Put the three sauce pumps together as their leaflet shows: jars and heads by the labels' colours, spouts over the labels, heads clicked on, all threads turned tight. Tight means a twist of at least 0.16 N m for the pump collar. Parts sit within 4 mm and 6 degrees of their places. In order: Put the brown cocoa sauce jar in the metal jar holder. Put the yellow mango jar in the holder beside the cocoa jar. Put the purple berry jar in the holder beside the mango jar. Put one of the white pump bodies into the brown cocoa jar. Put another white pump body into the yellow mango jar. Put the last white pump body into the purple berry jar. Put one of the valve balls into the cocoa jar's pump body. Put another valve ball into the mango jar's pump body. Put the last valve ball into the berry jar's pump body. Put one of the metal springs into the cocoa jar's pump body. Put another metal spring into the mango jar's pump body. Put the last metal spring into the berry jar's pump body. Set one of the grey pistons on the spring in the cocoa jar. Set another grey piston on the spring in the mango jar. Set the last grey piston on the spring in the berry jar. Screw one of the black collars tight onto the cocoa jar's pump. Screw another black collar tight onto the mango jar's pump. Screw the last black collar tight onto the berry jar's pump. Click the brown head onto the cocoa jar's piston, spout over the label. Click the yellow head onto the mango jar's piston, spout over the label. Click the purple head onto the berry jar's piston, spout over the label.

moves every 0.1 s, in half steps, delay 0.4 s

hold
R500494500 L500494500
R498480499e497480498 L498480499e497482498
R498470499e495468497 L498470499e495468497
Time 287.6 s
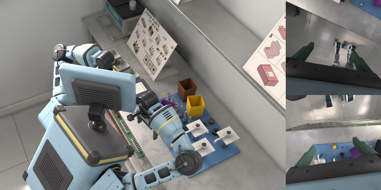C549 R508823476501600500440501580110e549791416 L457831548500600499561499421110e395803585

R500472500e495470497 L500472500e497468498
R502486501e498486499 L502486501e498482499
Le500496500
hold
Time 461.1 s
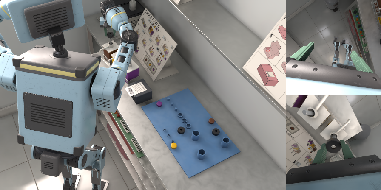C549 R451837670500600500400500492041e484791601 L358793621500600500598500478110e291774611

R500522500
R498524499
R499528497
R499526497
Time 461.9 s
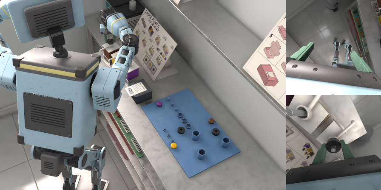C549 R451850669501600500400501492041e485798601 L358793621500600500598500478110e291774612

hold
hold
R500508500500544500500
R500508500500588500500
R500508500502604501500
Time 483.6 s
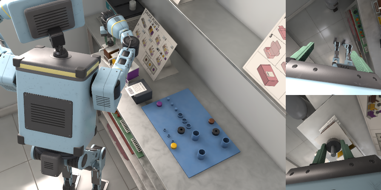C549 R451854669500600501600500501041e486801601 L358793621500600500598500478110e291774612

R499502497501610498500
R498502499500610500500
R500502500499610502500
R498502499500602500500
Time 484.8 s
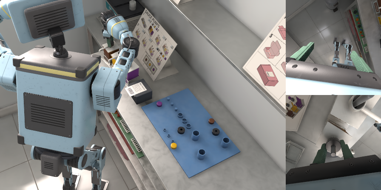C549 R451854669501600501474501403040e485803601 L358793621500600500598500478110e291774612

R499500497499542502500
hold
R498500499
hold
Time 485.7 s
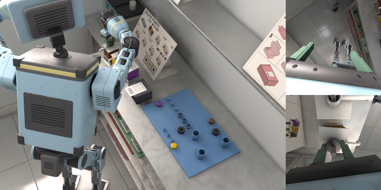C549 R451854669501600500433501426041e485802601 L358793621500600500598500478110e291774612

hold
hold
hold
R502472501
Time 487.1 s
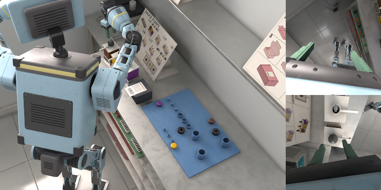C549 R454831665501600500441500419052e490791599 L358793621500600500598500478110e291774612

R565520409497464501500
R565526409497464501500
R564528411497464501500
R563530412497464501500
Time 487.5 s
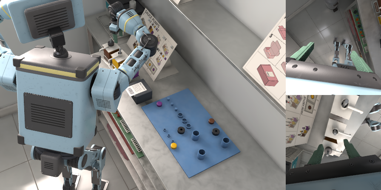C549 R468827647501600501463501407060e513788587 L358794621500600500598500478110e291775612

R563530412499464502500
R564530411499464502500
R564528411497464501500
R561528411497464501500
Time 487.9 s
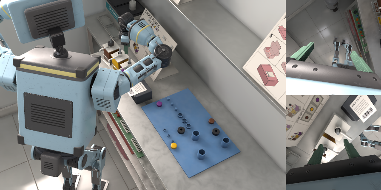C549 R482832627501600500489501401060e530792570 L358793621500600500598500478110e291774612

R563528412499464502500
R563530412500464500500
R563528412498464499500
R563528412497464501500
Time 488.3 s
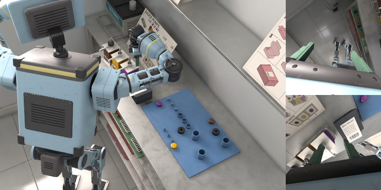C549 R496838608500600500517500401060e542796548 L359793621500600500598500478110e291774612

R563528412499464502500
R563528412500464500500
R563528412500464500500
R563528412500464500500e463490394
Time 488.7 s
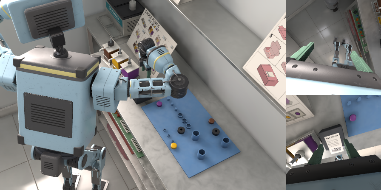C549 R510845589500600500543500410060e546798522 L359793621500600500598500478110e291774612

R563528412500466500500
R562528414500466500500
R563528412498464499500
R563528412498464499500e451488429
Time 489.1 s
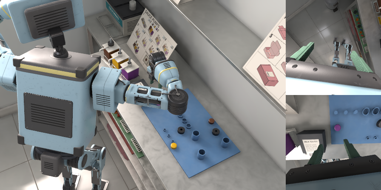C549 R524851569500600500566500424060e542795495 L358793621500600500598500478110e291774612

R563532412500464500500e453494440
R561538416500464500500e458494451
R560544417500466500500e465494462
R554554423498468499500e474500473
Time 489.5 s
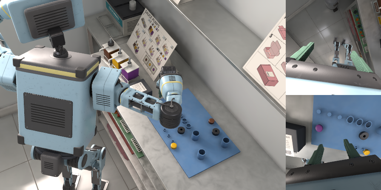C549 R540858548500600500585500447060e530792471 L358793621500600500598500478110e291774612

R547560433498472499500e487504487
R533558454500482500500e496508495
R517548478500490500500
R506528492
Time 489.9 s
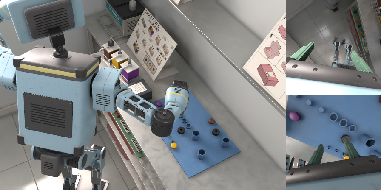C549 R552866532500600500595500468060e524791463 L358794621500600500598500478110e291775612

hold
hold
hold
R501520503500498500500
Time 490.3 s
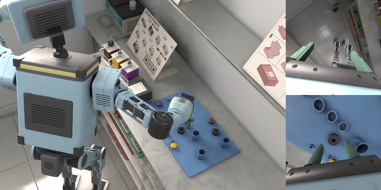C549 R559878522500600500598500482060e522792462 L359793621500600500598500478110e291774612

R502540504
R503542502
R502532501e509510508
R500518500e503508502
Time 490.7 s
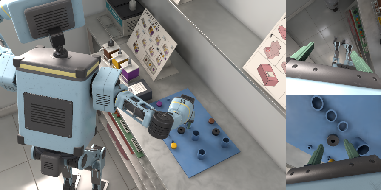C549 R559879521500600500598500483060e522792462 L358793621500600500598500478110e291774612

Re500506500
hold
R499500502500500500460
R499500502500500500460
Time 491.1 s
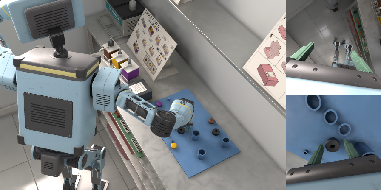C549 R560888522500600500599500484060e525794465 L359793621500600500598500478110e291774612

R500500500500500500460
R501500498500500500460
R501500498500500500490
R500500500500500500490
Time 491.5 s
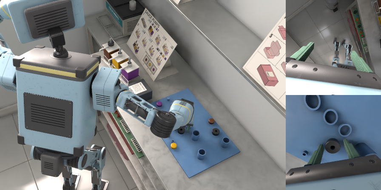C549 R560888522500600500599500483056e525795465 L358793621500600500598500478110e291774612

R500500500500500500490
hold
hold
hold
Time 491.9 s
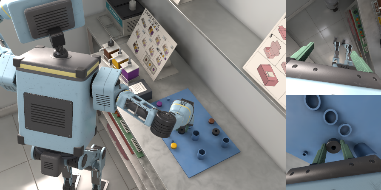C549 R560888522500600500599500484041e525795465 L358793621500600500598500478110e291774612

hold
R498472503500498500500
R494442508500496500500
R484422521500492500500e486484486
R473414537500484500500e491488492
R462420557500476500500e504490505
R453432567499472502500e517494518
R447444576499468502500e527500528
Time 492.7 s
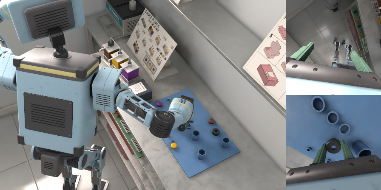C549 R559880523500600500599500486041e524793464 L359793621500600500598500478110e291774612

R444452581500466500500e536504540
R440460583502464501500e541508551
R439466584501464503500e546510561
R438468586500464500500e548512575
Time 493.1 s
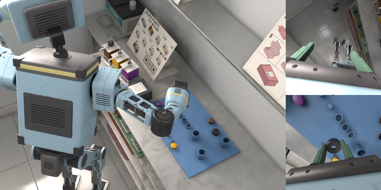C549 R550863535500600500600500504041e524791464 L358793621500600500598500478110e291774612

R438472586500462500500e548514580
R438476586502462501500
R438476586502464501500
R439478584499464502500
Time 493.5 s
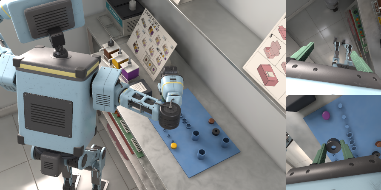C549 R537854553500600500595500531041e533792475 L358793621500600500598500478110e291774612

R439476584499464502500
R438476586500462500500
R438476586501462498500
R438476586502464501500
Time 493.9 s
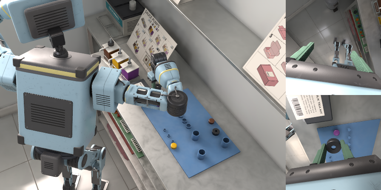C549 R523849572500600500582500557041e542795495 L358793621500600500598500478110e291774612

R438476586502464501500e490500616
R439478584500464500500
R439476584500464500500
R439476584500462500500
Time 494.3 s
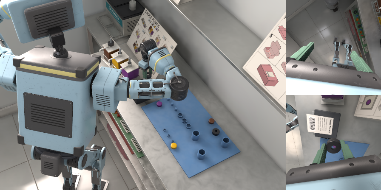C549 R509843591500600500563500578041e546798521 L358793621500600500598500478110e291774612

R438476586502462501500
R438478586502464501500
R439478584501464498500
R439480584501462498500
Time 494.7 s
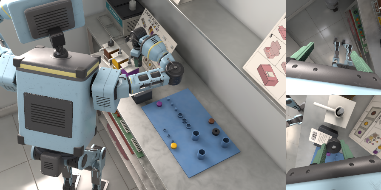C549 R495838609500600499539501592041e542798547 L358793621500600500598500478110e291774612

R438484583502464501500e436482578
R443496579502466501500
R450506572503468499500
R464522551501478498500
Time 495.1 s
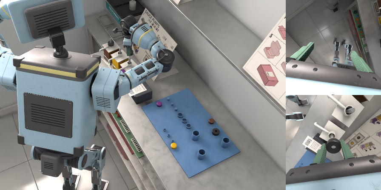C549 R482833628500600499511501599041e531797569 L359793621500600500598500478110e291774612

R480530530500488500500
R492522512
R499506502502498501500
hold
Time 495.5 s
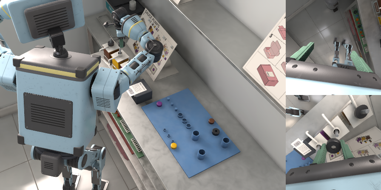C549 R469833644500600500486500599041e517794584 L358793621500600500598500478110e291774612

hold
R498520499500500500504
R497540498
R498540499
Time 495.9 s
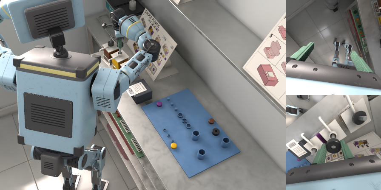C549 R467836647500600500482500598041e513796587 L359793621500600500598500478110e291774612

R500528500
R500524500
R498522499
R498524499
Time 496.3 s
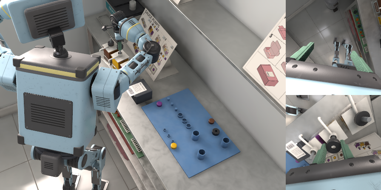C549 R467842646500600500482500598041e514798587 L358793621500600500598500478110e291774612

R498528499
R498526499
R498520499
R500516500
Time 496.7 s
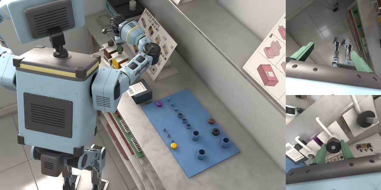C549 R467847646500600500482500598041e514802586 L358793621500600500598500478110e291774612

R500514500
hold
R500508500498500499500
hold
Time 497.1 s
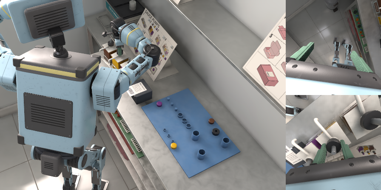C549 R467852646500600500482500598041e514804586 L358793621500600500598500478110e291774612

hold
R500508500500544500500
R500508500500588500500
R501508498500604500500
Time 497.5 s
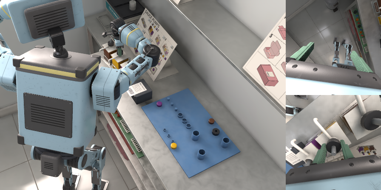C549 R467852646500600500482500598041e514804586 L358793621500600500598500478110e291774612

R499506497500606500500
R499506497500606500500
R499506497500606500500e500502500
R498506496500606500500
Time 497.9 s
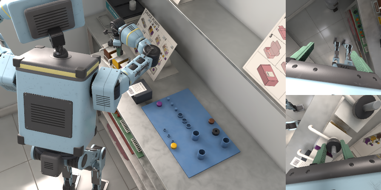C549 R467852646500600500524500597041e514804586 L358793621500600500598500478110e291774612

R498506496500606500500
R498506496500606500500
R498506496500606500500
R498506496499604502500
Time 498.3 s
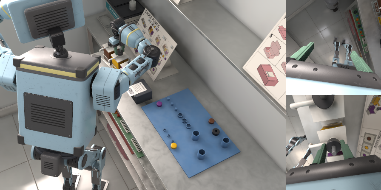C549 R467852647500600500586500551041e514805586 L358793621500600500598500478110e291774612

R497506498499604502500
R495506497499606502500
R495506497500606500500e500502500
R494506498500606500500
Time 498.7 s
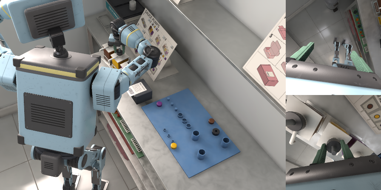C549 R467852646501600501597499474041e513806586 L359793621500600500598500478110e291774612

R496506499499606502500
R496506499499604502500
R496506499500606500500
R496504499500606500500
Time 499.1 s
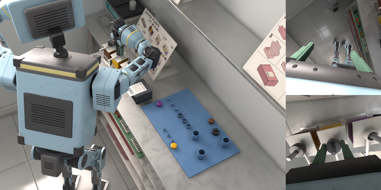C549 R467852646501600501550500413041e513807586 L359793621500600500598500478110e291774612

R497504498499598502500
R497504498499562502500
hold
R496504499
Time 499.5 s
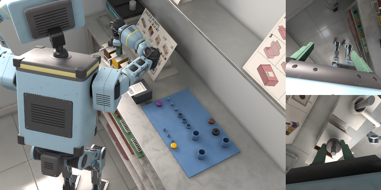C549 R467852646501600500473501404041e513809586 L358793621500600500598500478110e291774612

hold
R496504499499500502510
R497504498499500502509
R498502499
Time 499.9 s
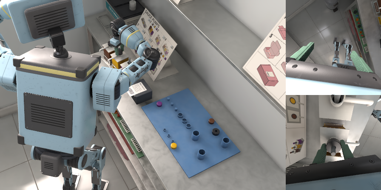C549 R467852646501600500440501420041e513810586 L359793621500600500598500478110e291774612

hold
R500500500500494500500
R500500500500456500500
R500500500500416500500
